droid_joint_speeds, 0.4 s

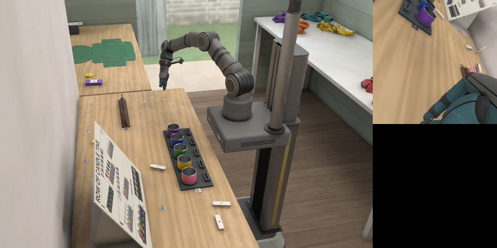R joints 69 55 10 63 23 84 -129, 337 -369 71, 0 1 -100, 50 87 0, 0, tips 13 32 105, 14 45 106, 5 37 63. Torso joints 588. Base. Camera 619 1413 971, -19 -83 -53, -98 21 1

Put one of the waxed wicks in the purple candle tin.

[0.00, -0.01, 0.00, 0.00, 0.00, 0.00, 0.01, 1.00, 0.000, 0.000, 0.000, -0.001, 0.002, -0.001, 0.000, 0.000, -0.005, 0.000, 0.000, 0.000, 0.000]
